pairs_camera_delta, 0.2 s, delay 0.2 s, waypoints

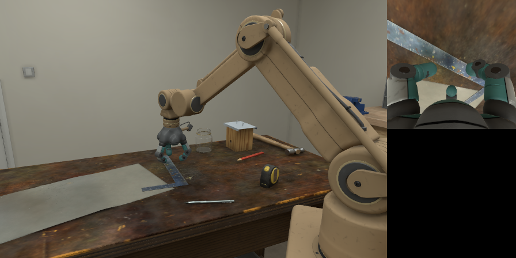R -82 103 1051, -1 96 29, 32 28 -91, 57, tips 0 -39 114, 34 19 114, -34 19 114. Camera 413, -1 -97 -25

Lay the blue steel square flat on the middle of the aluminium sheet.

position x=+0 y=+37 z=+9 grip=+1 thumb thumb_x=+0 thumb_y=+0 thumb_z=+0 index index_x=+0 index_y=+0 index_z=+0 middle middle_x=+0 middle_y=+0 middle_z=+0
